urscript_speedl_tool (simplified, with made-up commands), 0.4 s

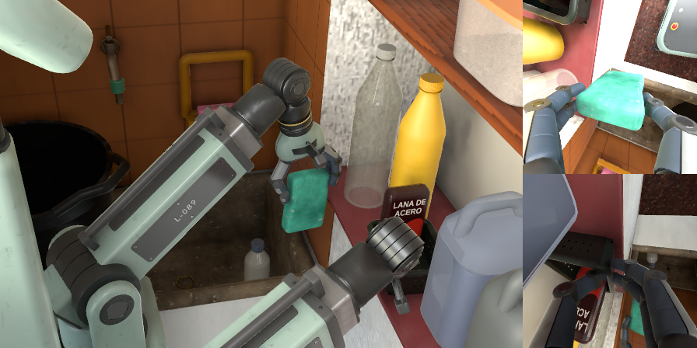R 231 764 808, 16 77 62, -95 29 -12, 0, tips 0 -9 145, 12 9 146, -12 7 146. L 107 720 984, 22 96 15, -88 27 -38, 77, tips 0 52 145, 12 -42 147, -12 -42 146. Camera 1228, 1 58 82, 100 -2 0

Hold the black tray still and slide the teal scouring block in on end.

right: speedl(in_tool([0.000, 0.000, 0.000, 0.00, 0.00, 0.00]), a=5)
right: rq_move(255)
right: set_thumb([0.000, 0.000, 0.000])
right: set_index([0.000, 0.000, 0.000])
right: set_middle([0.000, 0.000, 0.000])
left: speedl(in_tool([0.151, -0.025, -0.085, 0.16, 0.08, 0.29]), a=5)
left: rq_move(129)
left: set_thumb([0.000, 0.000, 0.000])
left: set_index([0.000, 0.000, 0.000])
left: set_middle([0.000, 0.000, 0.000])
